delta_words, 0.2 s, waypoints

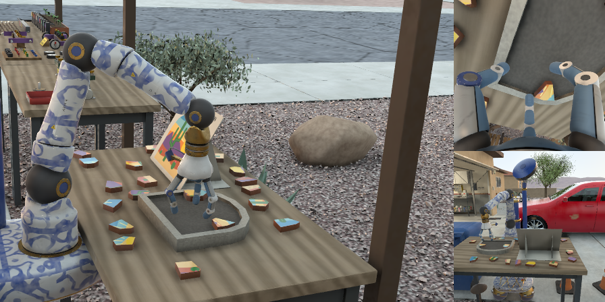R -51 631 1519, -3 100 5, 93 1 37, 76, tips 0 -46 146, 40 23 147, -40 23 147. Base. Camera 709, 2 30 95, 100 -6 0

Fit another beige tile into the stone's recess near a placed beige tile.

R near 58 tipnear 2 cw 8 open 1t500500500i501500500m500500500 B500500500
